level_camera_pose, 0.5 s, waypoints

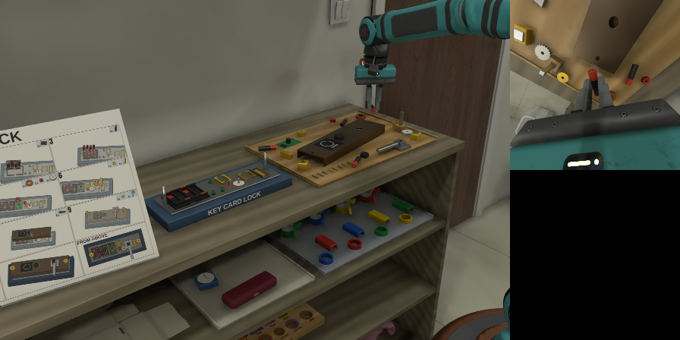R 335 518 1485, 0 100 0, -100 0 6, 13. Base. Camera 592, -2 43 90, 100 4 0
R584630621500600500400500506013 B500500500

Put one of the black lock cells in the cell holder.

R556620597500600500400500491000
